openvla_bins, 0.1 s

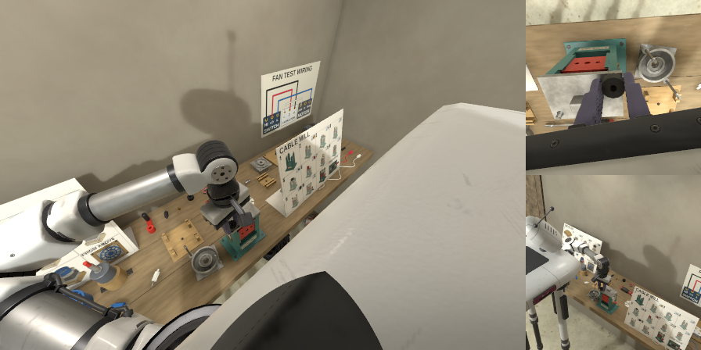R -85 138 482, 0 72 69, -63 54 -56, 26. Base. Camera 608, 0 -72 -69

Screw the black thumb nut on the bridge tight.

128 128 128 128 147 146 47 128 128 128
